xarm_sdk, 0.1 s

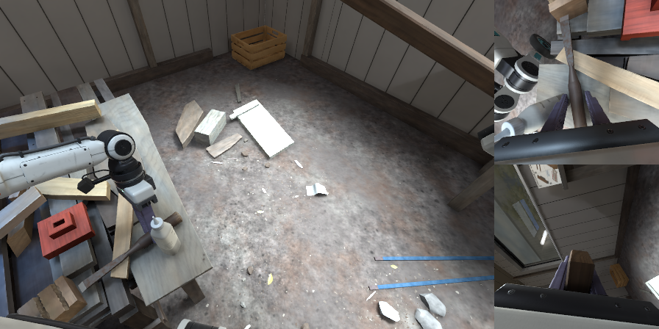R 635 -408 816, 97 -25 -1, 9 36 -93, 30. L 378 313 444, -32 -17 -93, 49 81 -32, 43. Base. Head 10 49. Camera 147 13 1047, 64 11 -76, 17 -99 0
right.set_servo_cartesian([634.7, -407.7, 815.7, -90.3, 21.5, -104.6])
right.set_gripper_position(200)
left.set_servo_cartesian([377.6, 313.0, 444.4, -160.9, -10.1, 145.2])
left.set_gripper_position(287)
base.move(0.0, 0.0, 0.0)
head.move(9.9, 49.1)

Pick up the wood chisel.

right.set_servo_cartesian([634.5, -407.5, 816.6, -90.7, 22.7, -104.7])
right.set_gripper_position(0)
left.set_servo_cartesian([372.9, 310.2, 429.4, -161.0, -10.0, 145.2])
head.move(9.9, 49.3)
